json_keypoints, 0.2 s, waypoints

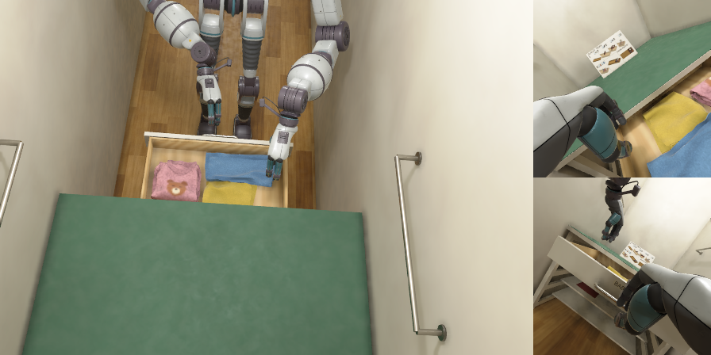R 414 -45 738, 49 9 -87, 85 14 50, 14, tips 21 41 153, 30 75 155, 6 75 155. L 678 173 865, 17 -2 -98, -98 12 -18, 36, tips 21 -30 153, 30 -86 155, 6 -86 155. Base. Camera 1506 -3 2385, -46 9 -88, -2 99 11
{"right": {"points": [355.0, -55.2, 842.4, 399.3, -47.3, 729.8, 428.5, -42.3, 746.9], "thumb": [21.3, 40.7, 153.0], "index": [29.6, 75.4, 154.6], "middle": [5.9, 75.2, 154.6]}, "left": {"points": [656.6, 175.3, 983.0, 650.3, 176.1, 859.9, 704.8, 169.2, 869.7], "thumb": [21.3, -30.2, 153.1], "index": [29.9, -86.4, 154.9], "middle": [5.8, -86.2, 154.5]}, "base": [0.0, 0.0, 0.000]}

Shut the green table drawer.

{"right": {"points": [357.4, -56.1, 816.0, 402.4, -48.1, 703.7, 431.8, -43.1, 721.1], "index": [29.7, 75.9, 154.6], "middle": [5.9, 76.0, 154.4]}, "left": {"points": [657.1, 175.3, 983.0, 650.9, 176.0, 860.0, 705.2, 169.2, 869.8], "thumb": [21.2, -30.2, 153.2], "index": [29.7, -87.0, 154.9], "middle": [5.8, -86.9, 154.6]}, "base": [0.1, 0.0, 0.000]}
